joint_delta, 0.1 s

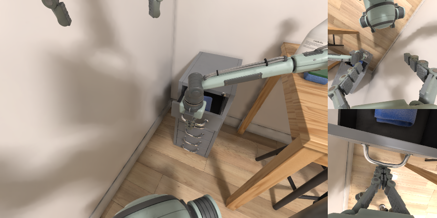R joints 86 57 -112 115 67 -71 -71, 481 -266 550, 11 -12 -99, -71 -70 0, 0. L joints 145 14 -106 93 -38 89 -109, 406 -38 990, 0 0 -100, 0 100 0, 116. Torso joints 187. Camera 145 -27 1050, 67 -24 -71, -33 -94 0

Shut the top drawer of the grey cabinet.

R504511508434525517422501
